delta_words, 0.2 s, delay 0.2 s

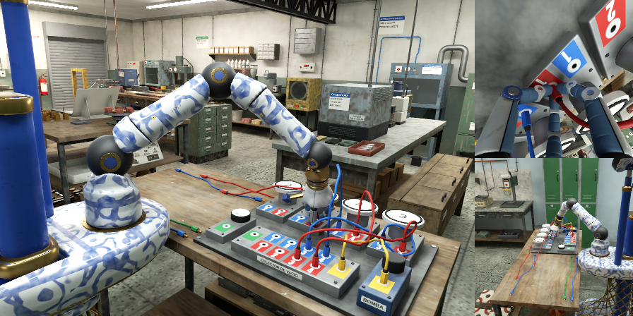R 257 451 964, 16 90 40, 36 -43 83, 8, tips 0 -11 141, 11 7 144, -9 6 143. Base. Camera 1363, 1 26 96, 100 -3 0

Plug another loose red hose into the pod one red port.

R left 1 up 4 near 2 tipnear 1 open 3t500498500i501500501m499500500 B500500500
